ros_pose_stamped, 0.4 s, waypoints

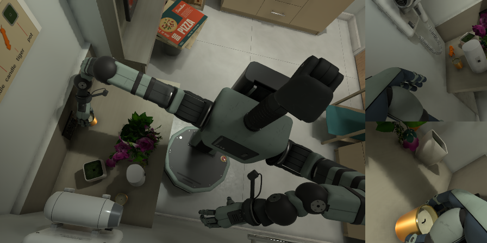R 213 -620 45, 1 0 -100, 96 27 1, 42, tips 13 11 105, 18 66 106, 3 66 105, -10 59 102. L 339 -1 357, -11 -13 -99, -77 64 0, 81, tips 13 10 103, 18 -89 104, 3 -89 105, -11 -90 102. Base. Camera 391 -196 1007, -37 -2 -93, -42 90 14
right_pose: {position: {x: 0.2127, y: -0.6200, z: 0.0450}, orientation: {x: 0.602, y: 0.798, z: 0.005, w: 0.004}}
right_gripper: {position: 0.0423}
right_thumb: {thumb_x: 0.0129, thumb_y: 0.0109, thumb_z: 0.1046}
right_index: {index_x: 0.0177, index_y: 0.0658, index_z: 0.1057}
right_middle: {middle_x: 0.0027, middle_y: 0.0659, middle_z: 0.1054}
right_ring: {ring_x: -0.0104, ring_y: 0.0590, ring_z: 0.1023}
left_pose: {position: {x: 0.3387, y: -0.0015, z: 0.3567}, orientation: {x: 0.421, y: -0.903, z: 0.038, w: 0.078}}
left_gripper: {position: 0.0806}
left_thumb: {thumb_x: 0.0126, thumb_y: 0.0103, thumb_z: 0.1033}
left_index: {index_x: 0.0177, index_y: -0.0890, index_z: 0.1043}
left_middle: {middle_x: 0.0034, middle_y: -0.0895, middle_z: 0.1053}
left_ring: {ring_x: -0.0106, ring_y: -0.0901, ring_z: 0.1021}
base: {forward: 0.0000, left: 0.0000, turn_left: 0.000}

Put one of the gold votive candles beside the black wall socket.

right_pose: {position: {x: 0.2125, y: -0.6198, z: 0.0530}, orientation: {x: 0.602, y: 0.798, z: 0.005, w: 0.004}}
right_gripper: {position: 0.0472}
right_thumb: {thumb_x: 0.0129, thumb_y: 0.0078, thumb_z: 0.1046}
right_index: {index_x: 0.0179, index_y: 0.0691, index_z: 0.1057}
right_middle: {middle_x: 0.0025, middle_y: 0.0691, middle_z: 0.1054}
right_ring: {ring_x: -0.0104, ring_y: 0.0628, ring_z: 0.1024}
left_pose: {position: {x: 0.3385, y: -0.0015, z: 0.3567}, orientation: {x: 0.421, y: -0.903, z: 0.038, w: 0.078}}
base: {forward: -0.0001, left: 0.0000, turn_left: 0.000}
